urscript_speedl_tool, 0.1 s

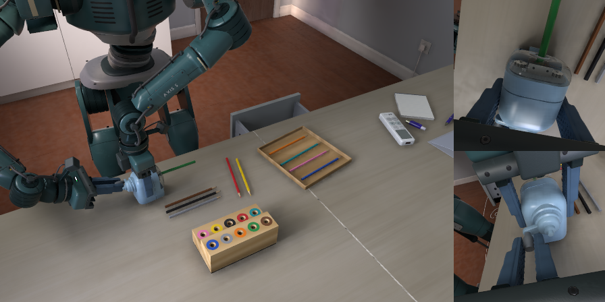R -279 709 697, 76 42 49, 54 1 -84, 13. L -214 714 706, 1 100 0, 55 -1 -84, 61. Base. Camera 762, 0 65 76, 100 0 0

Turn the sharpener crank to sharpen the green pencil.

speedl(in_tool([0.122, 0.088, -0.059, 0.00, 0.00, 0.00]), a=5) # right
rq_move(227) # right
speedl(in_tool([0.000, 0.000, 0.000, 0.00, 0.00, 0.00]), a=5) # left
rq_move(152) # left
set_base([0.000, 0.000, 0.00])
